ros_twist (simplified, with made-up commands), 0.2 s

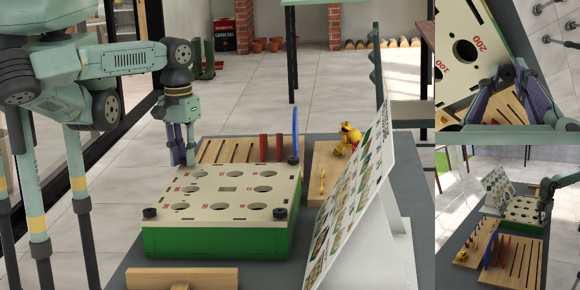R 471 -87 101, 0 0 -100, -88 47 0, 25. Base. Camera 876 -1640 611, -20 94 -29, 98 18 -7

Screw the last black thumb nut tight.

twist: {linear: {x: 0.000, y: 0.000, z: 0.000}, angular: {x: 0.00, y: 0.00, z: 0.00}}
gripper: {position: 0.035}
cmd_vel: {linear: {x: 0.000, y: 0.000}, angular: {z: 0.00}}
